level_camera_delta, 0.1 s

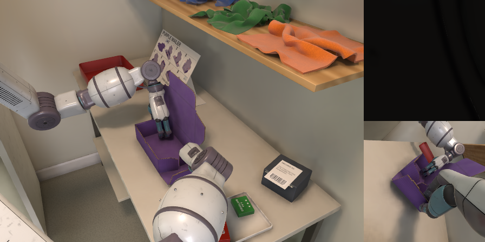R 49 711 730, 25 87 42, -53 -24 81, 0, tips 22 49 152, 29 67 154, 6 65 154. L -106 750 1006, -4 99 16, -44 -16 88, 50, tips 21 -23 153, 30 -93 154, 6 -93 154. Base. Camera 779, -1 58 82, 100 1 0

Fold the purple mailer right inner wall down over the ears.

R491476520488506494500t503525489i500483492m501492496 L498508501502500501502t500501501i501497501m500500500 B500500500
